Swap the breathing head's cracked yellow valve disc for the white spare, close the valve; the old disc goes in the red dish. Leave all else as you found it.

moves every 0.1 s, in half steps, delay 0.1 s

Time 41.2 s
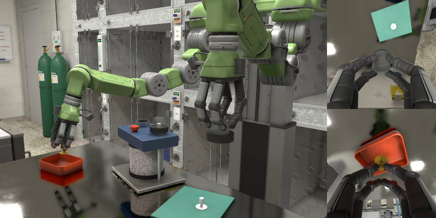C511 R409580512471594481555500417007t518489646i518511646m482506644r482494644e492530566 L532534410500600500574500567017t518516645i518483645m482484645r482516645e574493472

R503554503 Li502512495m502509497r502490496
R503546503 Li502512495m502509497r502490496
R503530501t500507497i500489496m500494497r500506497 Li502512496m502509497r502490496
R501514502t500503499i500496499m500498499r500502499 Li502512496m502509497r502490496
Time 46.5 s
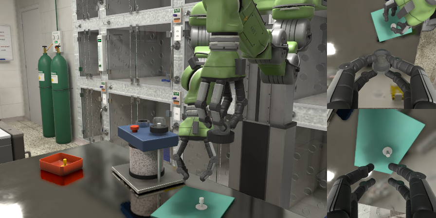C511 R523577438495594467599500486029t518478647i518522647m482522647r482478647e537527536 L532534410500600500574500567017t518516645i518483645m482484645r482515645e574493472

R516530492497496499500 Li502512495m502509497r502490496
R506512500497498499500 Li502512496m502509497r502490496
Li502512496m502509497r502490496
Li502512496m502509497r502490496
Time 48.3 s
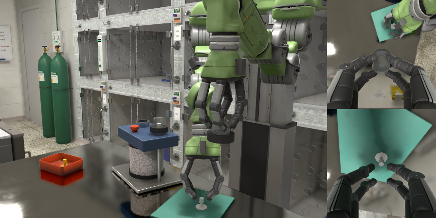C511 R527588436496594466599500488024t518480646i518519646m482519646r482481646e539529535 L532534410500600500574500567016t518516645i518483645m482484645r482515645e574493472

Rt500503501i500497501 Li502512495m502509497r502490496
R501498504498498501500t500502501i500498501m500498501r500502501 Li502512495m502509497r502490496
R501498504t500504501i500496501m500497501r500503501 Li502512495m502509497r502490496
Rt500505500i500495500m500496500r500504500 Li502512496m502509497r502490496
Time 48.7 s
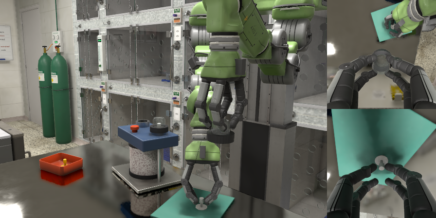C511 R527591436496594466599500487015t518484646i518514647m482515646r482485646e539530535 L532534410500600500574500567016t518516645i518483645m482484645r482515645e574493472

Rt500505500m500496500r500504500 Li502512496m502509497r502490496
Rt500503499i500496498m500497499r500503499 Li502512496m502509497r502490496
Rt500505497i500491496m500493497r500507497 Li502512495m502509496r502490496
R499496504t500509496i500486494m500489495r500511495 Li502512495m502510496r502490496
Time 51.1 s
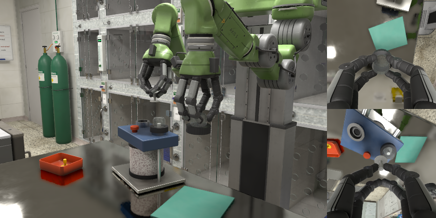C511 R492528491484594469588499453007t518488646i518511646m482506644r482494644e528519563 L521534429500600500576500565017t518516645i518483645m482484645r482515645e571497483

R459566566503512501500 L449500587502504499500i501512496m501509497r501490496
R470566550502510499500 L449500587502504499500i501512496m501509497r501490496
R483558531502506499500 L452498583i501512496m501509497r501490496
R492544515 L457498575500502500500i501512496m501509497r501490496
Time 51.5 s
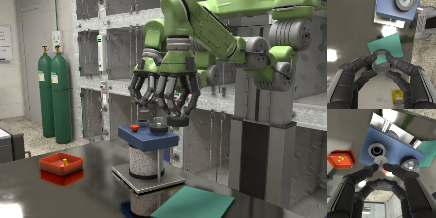C511 R483540505481594471583499445007t518488646i518511646m482506644r482494644e528530573 L510534447500600500577500563017t518516645i518483645m482484645r482515645e566498492

R499524504 L466498557i501512495m501509497r501490496
L479498539i501512495m501509497r501490496
L492498520i501512495m501509497r501490496
R503498501 L499498509i501512496m501509497r501490496
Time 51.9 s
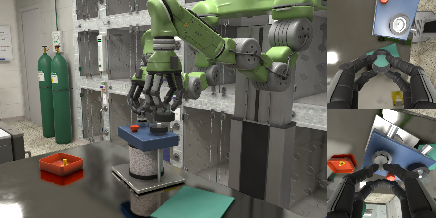C511 R481547506481594472583500444007t518488646i518511646m482506644r482494644e528535575 L502534459500600500578500563016t518516645i518483645m482484645r482515645e563499498

Li501512496m501509497r501490496
Li501512496m501509497r501490496
Li501512496m501509497r501490496
Li501512495m501509497r501490496
R503498501 L504498501i501512495m501510497r501490496
R504498501 Li501512495m501510497r501490496
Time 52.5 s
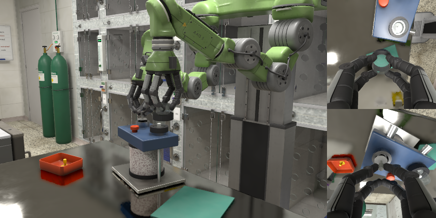C511 R481546506481594472583500444007t518488646i518511646m482506644r482494644e528534575 L501533460500600500578500563017t518516645i518483645m482484645r482515645e563499498

Li501512496m501509497r501490496
Li501512496m501509497r501490496
Li501512496m501509497r501490496
L503498501i501512495m501509496r501490496
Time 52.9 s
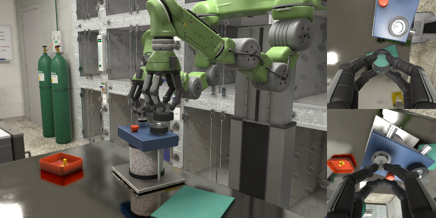C511 R482546506481594472583500444007t518488646i518511646m482506644r482494644e528534575 L502533460500600500578500563017t518516645i518483645m482484645r482515645e563499498

R500500500 Li501512495m501509496r501490496
R500502500 Li501512495m501509496r501490496
R502504499 Li501512496m501509497r501490496
R502506499e503502501 Li501512496m501509497r501490496
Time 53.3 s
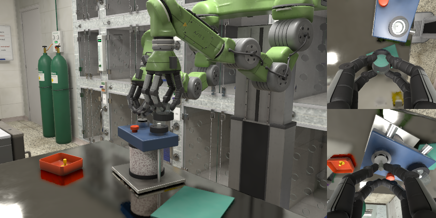C511 R481547506481594472583500444007t518488646i518511646m482506644r482494644e528535575 L502533460500600500578500563016t518516645i518483645m482484645r482515645e563498498

R503508501e503502503 Li501512496m501509497r501490496
R503512501e503506503 Li501512496m501509497r501490496
R501514502e501508504 Li501512495m501509497r501490496
R501510502 Li501512495m501509497r501490496
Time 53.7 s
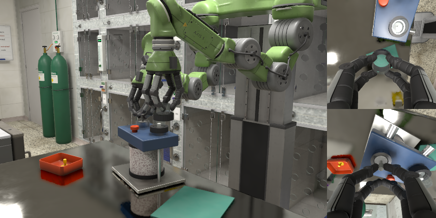C511 R482549506481594472583500444007t518488646i518511646m482506644r482494644e529535575 L502534460500600500578500563017t518516645i518483645m482484645r482515645e563498498

R501506502 Li501512495m501509497r501490496
Li501512496m501509497r501490496
Li501512496m501509497r501490496
Li501512496m501509497r501490496
R503500503 Li501512495m501509497r501490496
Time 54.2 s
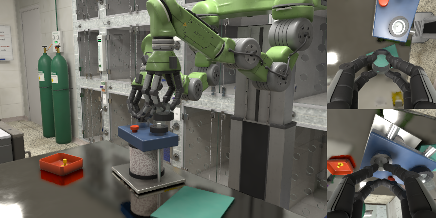C511 R481551506481594472583500444007t518488646i518511646m482506644r482494644e529536576 L502533460500600500578500563017t518516645i518483645m482484645r482515645e563498498

Li501512495m501509497r501491496
Rt500505498i500492497m500496498r500504498 Li501512495m501509497r501491496
Rt500501500i500499500m500499500r500501500 Li501512496m501509497r501490496
Rt500499500i500501500m500501500r500499500 Li501512496m501509497r501490497
Rt500498500i500502500m500502500r500498500 Li501512496m501509497r501490497
Rt500498500i500502500m500502500r500498500 Li501512496m501509497r501490497
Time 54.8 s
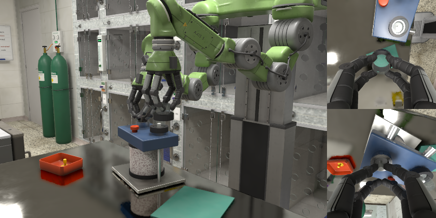C511 R481551506481594472583500444010t518487647i518512647m482507645r482493645e529536576 L502533460500600500578500563017t518516645i518483645m482484645r482515645e563498498

Rt500498500i500502500m500503500r500497500 Li501512496m501509497r501490496
Rt500495500i500505500m500507501r500493501
R503498501t500494500m500508501r500492501
Rt500493501m500507502r500493502
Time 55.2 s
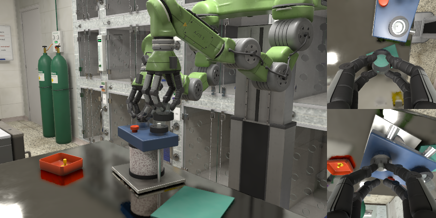C511 R482551506481594472583500444016t518484646i518516647m482512645r482488645e529536576 L502533460500600500578500563017t518516645i518483645m482484645r482515645e563498498

R501490502i500502500
R501474502t500497500i500502500r500497501
R491460511500502500500t500495500i500506500m500507500r500493500
R468460532500510500500t500491500i500511500m500512500r500488500
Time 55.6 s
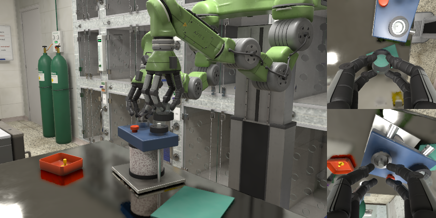C511 R481547506481594472583500444025t518478647i518518647m482517647r482482647e529535575 L502533460500600500578500563017t518516645i518483645m482484645r482515645e563498498

R445468552500518500500t500487500i500516500m500516500r500484500 L501496510500504500500
R431482565500524500500t500488500i500515500m500515500r500485500 L494494527499508503500
R425492571502526499500 L485492549499512503500
R423496574502526499500m500506500 L474488574499516504500
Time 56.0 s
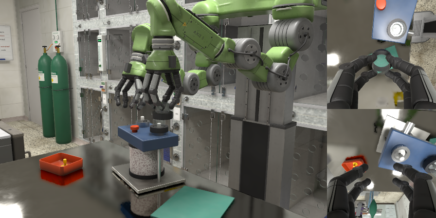C511 R469542517478594475574499433055t518464647i518535647m482534647r482466647e525530577 L501533463499600500580501560017t518516645i518483645m482484645r482515645e563499499

R425494571501526502500 L469486590497520505500
R425494571501526502500 L468488599497522503500
R426494569501526502500 L468494601498524501500
R431496565501524502500 L466502600502524499500
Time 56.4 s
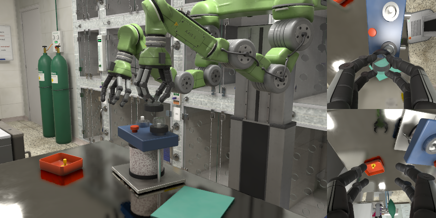C511 R453541532474594479561500421059t518462647i518537647m482538647r482463647e519529581 L494531482497600498588504547017t518516645i518483645m482484645r482515645e562499508

R442496555501522502500 L464510596501522497500
R458496539499516503500 L468514593503522497500
R477496525501510502500 L474516580503520497500
R493496511501504502500 L483518558501514497500i501512495m501509497r501491496
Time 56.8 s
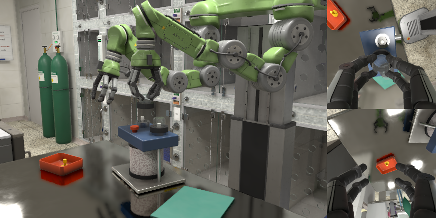C511 R441541542471594483549499413059t518462647i518537647m482538647r482463647e513529583 L486533502499600500595501532017t518516645i518483645m482484645r482515645e558499517

L491516537501508497500i501512495m501509497r501491496
L497518518502504499500i501512495m501509497r501491496e494508506
R504498499 L501518508i501512496m501509497r501490497e499510503
L503520503e503514501
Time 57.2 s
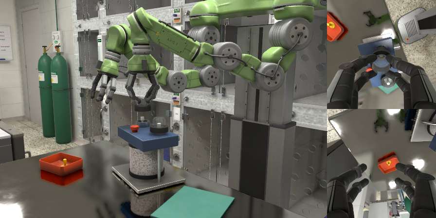C511 R440541543470594483548500413059t518462647i518537647m482538647r482463647e513529583 L484537509501600500596499527016t518516645i518483645m482484645r482515645e555501520

L503520501e500516500
L504520501e500516500
Re497498499 L504520501e500518500
Re507488502 L504520499e500518500
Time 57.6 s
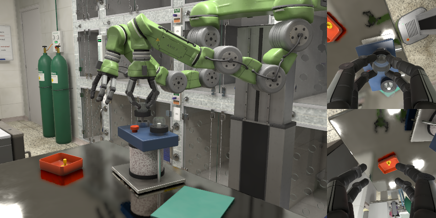C511 R440541543470594483549500413059t518462647i518537647m482538647r482463647e513529583 L484542509500600500596499527017t518516645i518483645m482484645r482515645e556504521

L504520499e500514500
L504520499e500512500
L504516501500496500500e500510500
L502508499500486500500e499506498
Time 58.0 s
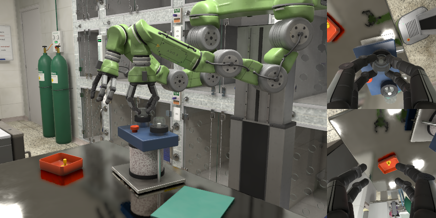C511 R440541543470594483549500413059t518462647i518537647m482538647r482463647e514528584 L484546509500600500596500527017t518516645i518483645m482484645r482515645e556507521

L502502499500476500500
L504498499500472500500
L506498498498472501500e500502500
L506498500499474503500
